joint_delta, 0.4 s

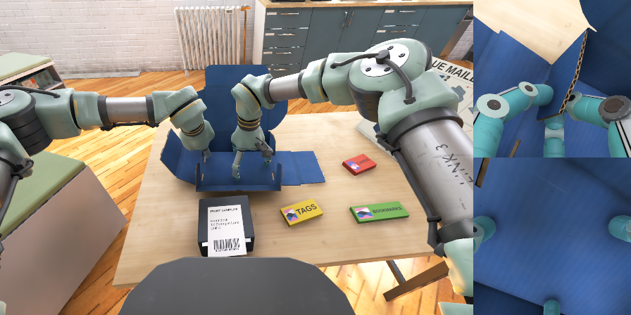R joints 105 4 -128 70 -81 74 122, 574 -30 797, 0 0 -100, -1 100 0, 111, tips 0 -63 147, 55 31 146, -56 32 146. L joints 94 28 -101 99 -138 85 22, 605 107 833, 45 -3 -89, 77 -49 40, 0, tips 0 8 145, 10 -1 145, -6 -1 144. Torso joints 243. Base. Head 0 44. Camera 105 1 1282, 71 0 -70, 0 -100 0

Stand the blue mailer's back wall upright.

R490498496500496491505499t500499500i500501501m501500501 L478505491524478496527499t500490494i479504489m514506491 B500500500 E499500
